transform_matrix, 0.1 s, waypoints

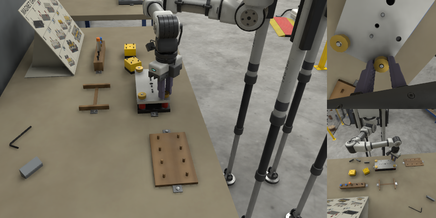R 579 221 68, 0 0 -100, -73 -69 0, 25. Base. Camera 688 1062 608, -10 -81 -58, -99 11 2
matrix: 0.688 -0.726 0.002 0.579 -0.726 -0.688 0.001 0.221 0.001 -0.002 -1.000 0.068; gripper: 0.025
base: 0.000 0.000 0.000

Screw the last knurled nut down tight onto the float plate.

matrix: 0.065 -0.998 0.002 0.578 -0.998 -0.065 0.000 0.221 0.001 -0.002 -1.000 0.068; gripper: 0.000
base: 0.001 0.000 0.000
